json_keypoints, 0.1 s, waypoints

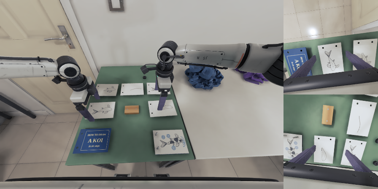R 492 -92 73, 0 0 -100, 100 1 0, 128. L 443 254 47, 1 1 -100, 100 6 1, 128. Base. Head 0 50. Camera 147 0 511, 64 0 -77, 0 -100 0
{"right": {"points": [492.1, -92.0, 193.5, 417.6, -92.5, 73.9, 565.4, -90.5, 73.1]}, "left": {"points": [442.6, 253.2, 166.5, 517.2, 258.5, 47.0, 369.4, 249.5, 46.1]}, "base": [0.0, 0.0, 0.000], "head": [0.001, 0.873]}

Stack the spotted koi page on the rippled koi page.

{"right": {"points": [541.7, -88.8, 190.5, 468.6, -91.3, 70.0, 616.2, -85.6, 70.9]}, "left": {"points": [443.5, 254.7, 165.8, 517.3, 257.9, 45.7, 369.5, 250.3, 45.9]}, "base": [0.3, 0.1, 0.000], "head": [-0.009, 0.869]}
